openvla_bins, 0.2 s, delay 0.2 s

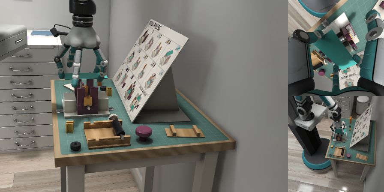R -192 -68 955, -8 93 36, 95 -3 30, 104, tips 0 -61 147, 98 -32 140, 35 48 146, -35 48 146, -100 -32 140. Base. Camera 411, 7 -93 -35

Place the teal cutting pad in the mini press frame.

127 139 132 129 128 129 143 128 128 128 128 128 128 128 128 128 128 128 128 128 128 128 128 128 128
